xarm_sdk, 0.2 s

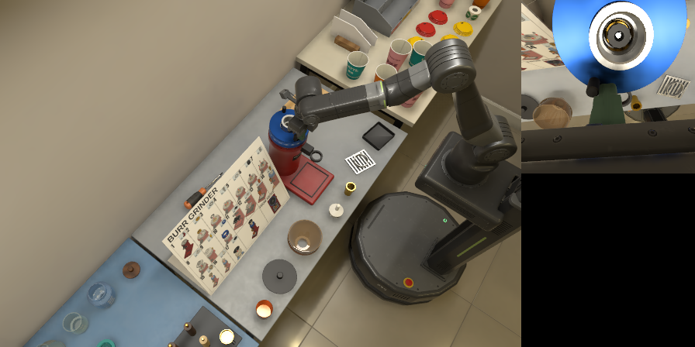R 563 323 300, -2 -1 -100, -3 -100 1, 0. Base. Camera 234 1036 1450, 27 -39 -88, -79 -61 3
arm.set_servo_cartesian([562.5, 323.3, 299.6, 179.3, 1.3, -1.7])
arm.set_gripper_position(0)
base.move(0.0, 0.0, 0.0)

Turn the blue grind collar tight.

arm.set_servo_cartesian([578.0, 348.3, 299.4, 179.4, 1.3, -1.6])
base.move(0.0, -0.1, 0.0)
